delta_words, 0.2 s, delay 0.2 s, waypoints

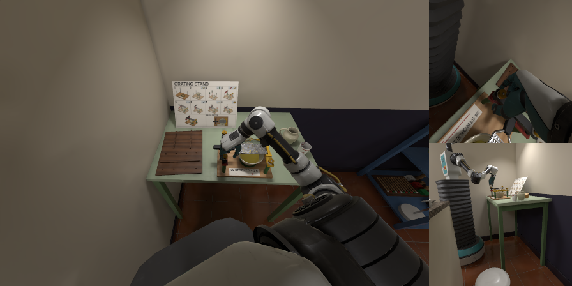R 65 529 380, -1 100 0, -97 -1 -23, 24, tips 15 22 124, 14 78 126, 6 44 74, -10 40 66, -22 39 59. Base. Head -26 49. Camera 1548, 0 75 66, 100 0 0

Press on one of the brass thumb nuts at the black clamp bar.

R left 8 up 1 away 7 tipaway 0 close 5t500499500i501490499m500500500r500500500l500500500 B500500500 E502500
